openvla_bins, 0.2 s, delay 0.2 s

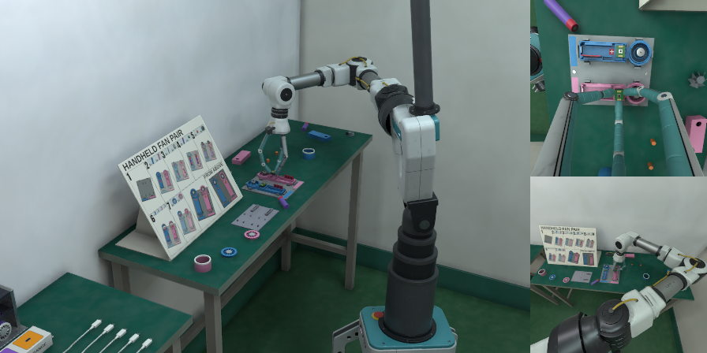R 34 -21 2435, -8 94 33, -56 -32 76, 17, tips 0 -14 199, 14 8 199, -12 7 199. Base. Camera 1097, 0 -90 -44

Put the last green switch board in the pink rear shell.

128 129 128 128 128 128 3 128 128 128 128 128 128 128 128 128 128 128 128
